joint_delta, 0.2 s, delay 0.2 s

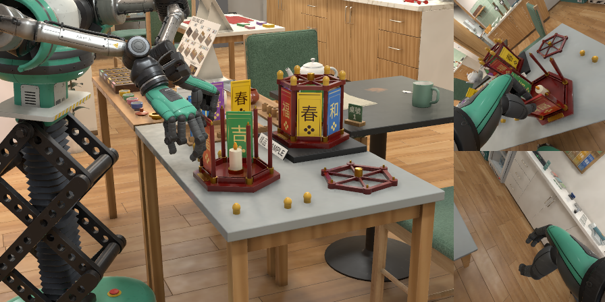R joints -21 107 14 105 65 -53 66, 512 -461 986, 2 -1 -100, 87 -50 2, 50, tips 15 14 124, 24 79 125, 6 80 125, -10 40 66, -22 39 59. L joints 102 -2 -108 87 65 -95 126, 475 -73 936, 4 2 -100, -80 -59 -4, 0, tips 16 -37 125, 17 -52 126, 6 -44 64, -10 -43 57, -22 -41 52. Torso joints 277. Base. Camera 830 -1666 1398, -18 93 -32, 98 18 -3

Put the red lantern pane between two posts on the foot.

R497502501498502502500501t500499500i500500500m500501500r500500500l500500500 L478500505495479495498501t501490497i501508498m500500500r500501501l501500500 B500500500
